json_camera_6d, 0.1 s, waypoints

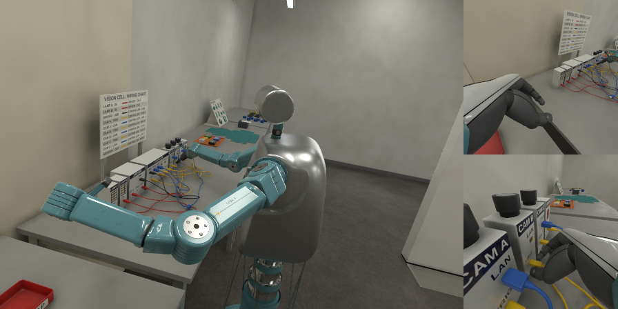R -345 44 1786, -74 58 35, 23 -27 93, 9, tips 15 30 124, 16 64 125, 6 45 64. L -384 171 792, 25 57 78, 83 28 -48, 12, tips 15 -28 125, 15 -66 125, 6 -43 74. Base. Camera 694, 14 -94 -31
{"right": {"position": [-0.345, 0.044, 1.786], "rotation": [-0.638, -0.767, -0.069, 0.228, -0.273, 0.935], "gripper": 0.009, "thumb": [0.015, 0.030, 0.124], "index": [0.016, 0.064, 0.125], "middle": [0.006, 0.045, 0.064]}, "left": {"position": [-0.384, 0.171, 0.792], "rotation": [0.492, -0.770, 0.406, 0.834, 0.282, -0.475], "gripper": 0.012, "thumb": [0.015, -0.028, 0.125], "index": [0.015, -0.066, 0.125], "middle": [0.006, -0.043, 0.074]}, "base": [0.000, 0.000, 0.000]}

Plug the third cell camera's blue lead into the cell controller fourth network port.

{"right": {"position": [-0.342, 0.042, 1.785], "rotation": [-0.638, -0.767, -0.069, 0.228, -0.274, 0.934], "gripper": 0.011, "thumb": [0.015, 0.028, 0.125], "index": [0.015, 0.066, 0.126], "middle": [0.006, 0.044, 0.072]}, "left": {"position": [-0.384, 0.171, 0.793], "rotation": [0.486, -0.773, 0.408, 0.838, 0.279, -0.469], "gripper": 0.013, "thumb": [0.015, -0.028, 0.125], "index": [0.016, -0.066, 0.125], "middle": [0.006, -0.044, 0.075]}, "base": [0.000, 0.000, 0.000]}
